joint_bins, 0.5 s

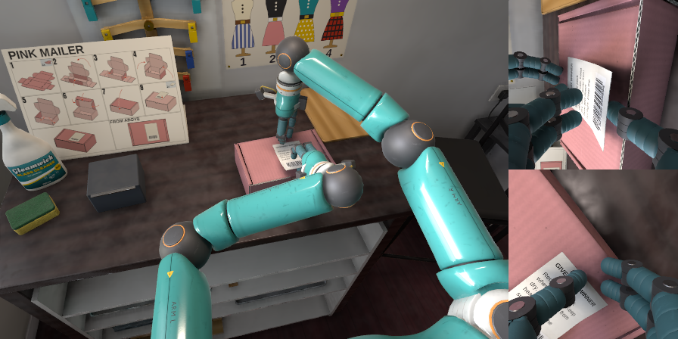R joints 125 44 -68 49 91 -107 74, 655 -167 92, 0 -1 -100, 75 -66 1, 12, tips 0 -14 147, 12 15 148, -12 14 148. L joints 113 15 -55 99 31 -105 78, 542 -155 102, 78 -16 -60, -60 7 -80, 20, tips 0 19 146, 12 -18 147, -12 -18 147. Torso joints 366. Base. Camera 113 152 662, 61 -26 -75, -38 -92 1

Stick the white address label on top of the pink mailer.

127 150 121 178 146 133 158 14 128 133 126 128 121 126 128 123 126 127 128 128 128 128 128 128 40 128 128 128 128 128 128 128 128 128 129 128 128 128
